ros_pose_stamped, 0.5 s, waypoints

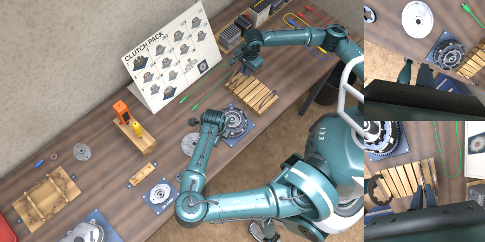R 526 -103 120, 2 1 -100, 100 -1 2, 9. L 382 192 145, -2 -20 -98, 32 -93 18, 0. Base. Camera 82 597 1328, 34 -27 -90, -68 -74 -4
right_pose: {position: {x: 0.5261, y: -0.1027, z: 0.1205}, orientation: {x: 0.709, y: 0.705, z: 0.010, w: 0.003}}
right_gripper: {position: 0.0093}
left_pose: {position: {x: 0.3824, y: 0.1919, z: 0.1445}, orientation: {x: 0.982, y: 0.161, z: -0.028, w: 0.096}}
left_gripper: {position: 0.0000}
base: {forward: 0.0000, left: 0.0000, turn_left: 0.000}

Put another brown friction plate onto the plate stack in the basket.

right_pose: {position: {x: 0.5260, y: -0.1027, z: 0.1307}, orientation: {x: 0.709, y: 0.705, z: 0.010, w: 0.003}}
right_gripper: {position: 0.0002}
left_gripper: {position: 0.0004}
